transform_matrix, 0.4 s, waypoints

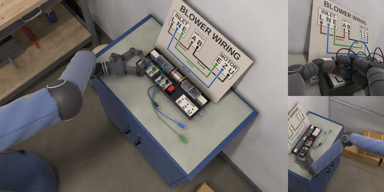R 1019 -350 59, 80 -60 3, -60 -79 14, 3, tips 0 -13 158, 15 10 160, -15 13 161. Base. Camera 536 -736 1184, 28 23 -93, 64 -77 0
matrix: 0.060 -0.598 0.799 1.019 0.127 -0.789 -0.601 -0.350 0.990 0.138 0.029 0.059; gripper: 0.003; thumb: 0.000 -0.013 0.158; index: 0.015 0.010 0.160; middle: -0.015 0.013 0.161
base: 0.000 0.000 0.000

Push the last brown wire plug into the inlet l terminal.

matrix: 0.066 -0.597 0.800 1.018 0.126 -0.790 -0.600 -0.350 0.990 0.140 0.023 0.054; gripper: 0.000; thumb: 0.000 -0.006 0.155; index: 0.015 0.004 0.157; middle: -0.015 0.006 0.157
base: 0.000 0.000 0.001
